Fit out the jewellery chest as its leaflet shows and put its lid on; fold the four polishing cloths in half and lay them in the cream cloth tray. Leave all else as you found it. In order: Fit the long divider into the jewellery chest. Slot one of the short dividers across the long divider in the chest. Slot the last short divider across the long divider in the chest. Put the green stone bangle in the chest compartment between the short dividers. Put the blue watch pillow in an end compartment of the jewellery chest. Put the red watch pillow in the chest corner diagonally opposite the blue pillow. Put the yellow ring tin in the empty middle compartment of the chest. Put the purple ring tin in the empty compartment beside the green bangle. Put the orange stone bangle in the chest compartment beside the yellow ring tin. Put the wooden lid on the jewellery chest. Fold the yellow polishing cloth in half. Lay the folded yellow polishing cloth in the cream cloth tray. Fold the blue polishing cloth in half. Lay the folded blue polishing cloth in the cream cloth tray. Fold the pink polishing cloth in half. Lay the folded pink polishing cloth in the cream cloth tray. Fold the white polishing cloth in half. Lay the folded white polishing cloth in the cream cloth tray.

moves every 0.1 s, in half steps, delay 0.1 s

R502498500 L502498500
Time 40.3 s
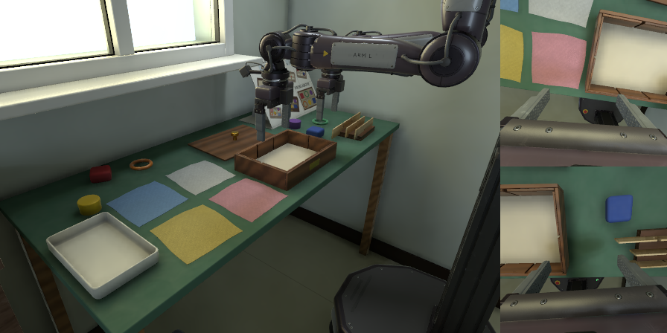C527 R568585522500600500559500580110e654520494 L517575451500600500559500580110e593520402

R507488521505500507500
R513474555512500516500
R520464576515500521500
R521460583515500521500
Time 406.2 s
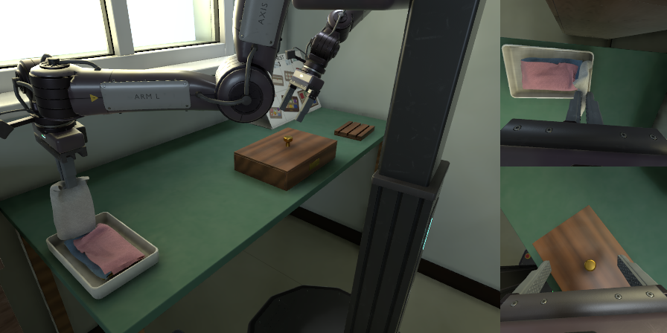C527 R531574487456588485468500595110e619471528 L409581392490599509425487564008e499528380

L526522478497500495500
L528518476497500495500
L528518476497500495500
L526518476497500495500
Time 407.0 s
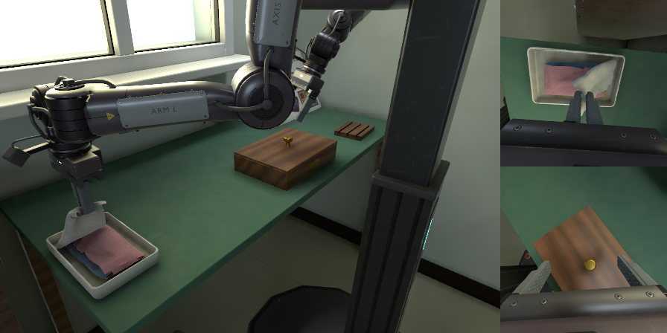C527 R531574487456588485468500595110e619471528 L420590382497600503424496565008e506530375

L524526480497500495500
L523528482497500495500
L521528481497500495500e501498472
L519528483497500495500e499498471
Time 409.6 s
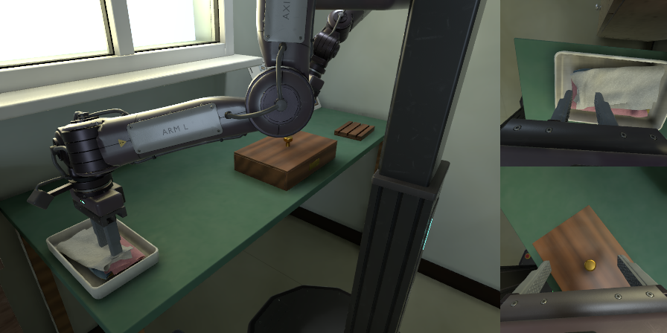C527 R531574487456588485468500595110e619471528 L433604372505600496424506565036e512529363

L516454513505500507530
L521450520503500505500
L520452524504500503500
L513470516
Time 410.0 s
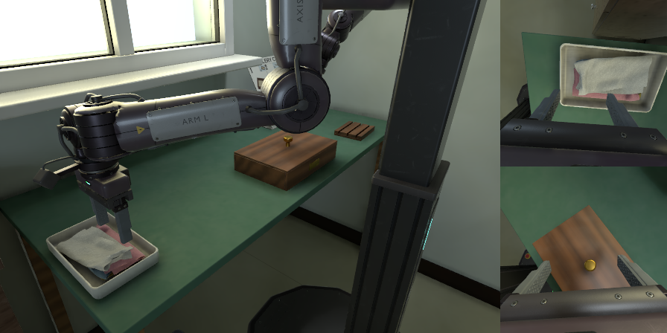C527 R531574487456588485468500595110e619471528 L436595375501600499424501565080e519530371

L505490505
hold
hold
L500500498
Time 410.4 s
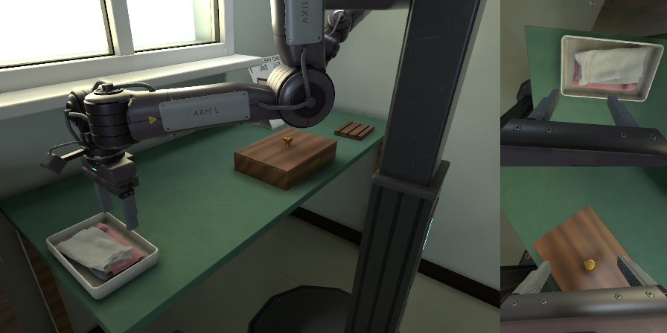C527 R531574487456588485468500595110e619472528 L437591377500600500424500565080e521529376

hold
hold
Le512500500
hold
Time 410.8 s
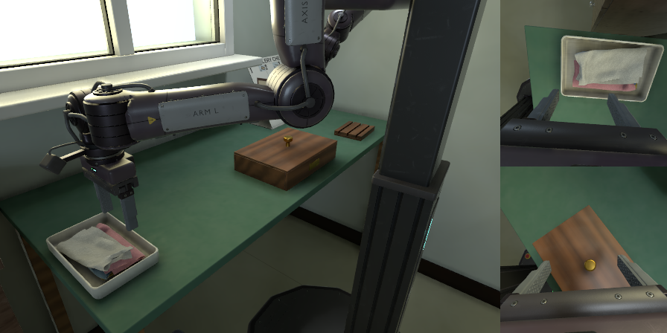C527 R531574487456588485468500595110e619471528 L437591377500600500424500565080e520529376

Le518498499
hold
Le517498497
hold
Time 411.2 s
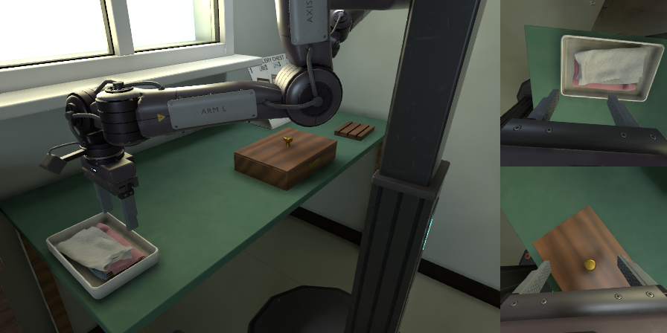C527 R531574487456588485468500595110e619471528 L438591377501600500424500565080e524529376

Le513498496
hold
hold
L526480516500500502510e530494491
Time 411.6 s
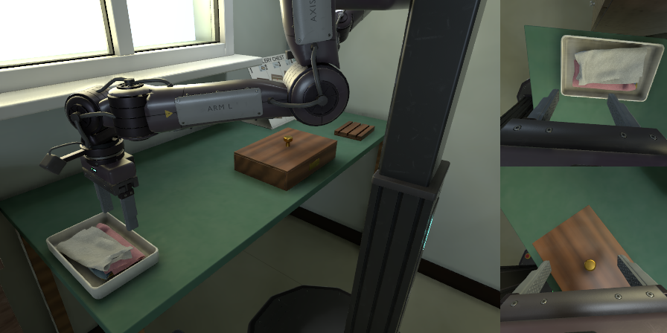C527 R531574487456588485468500595110e619471528 L437591377501600500424500565080e527529376

L551464535500500500520e556488483
L564458541500500500500e558484471
L564458541500500500531e547482459
L562458541
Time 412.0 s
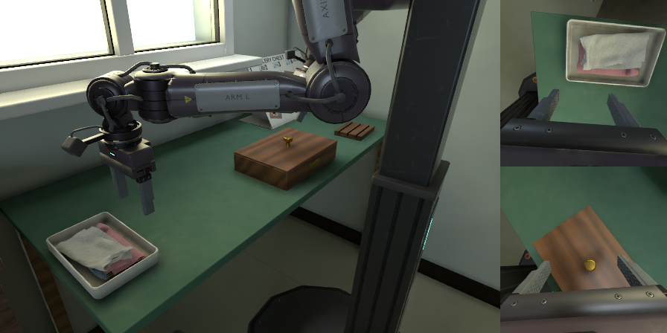C527 R531574487456588485468500595110e619472528 L446585383500600500424500565080e536526373

L555462537
L533478522
L511494506
L500500498
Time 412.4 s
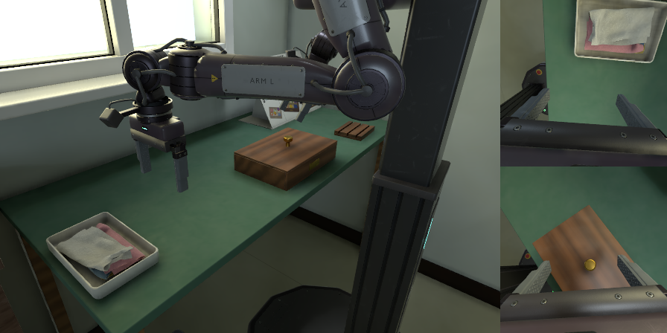C527 R531574487456588485468500595110e619472528 L458577391500600500424500565110e543523364

hold
hold
hold
hold
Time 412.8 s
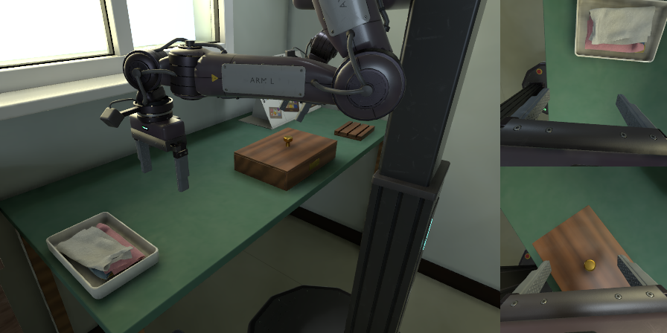C527 R531574487456588485468500595110e619472528 L458577391500600500424500565110e543523364

hold
L499500496
hold
hold
hold
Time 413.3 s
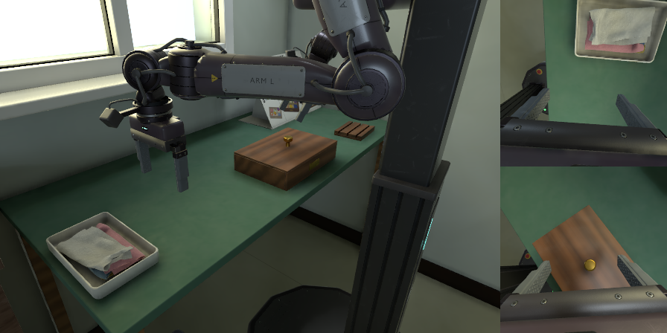C527 R531574487456588485468500595110e619472528 L457577391500600500424500565110e543523364

hold
hold
hold
hold
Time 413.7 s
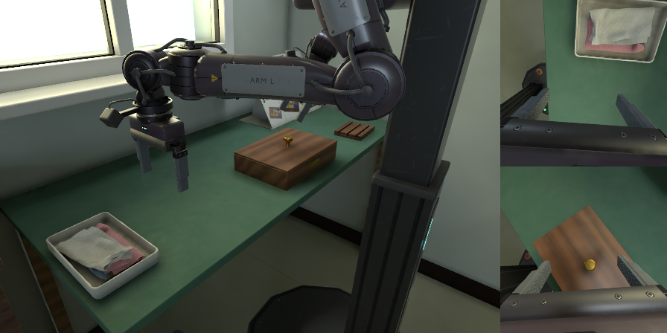C527 R531574487456588485468500595110e619472528 L457577391500600500424500565110e543523364

hold
hold
hold
hold
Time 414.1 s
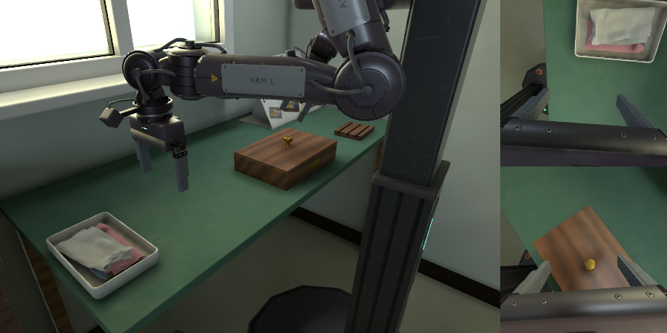C527 R531574487456588485468500595110e619472528 L457577391500600500424500565110e543523364

done
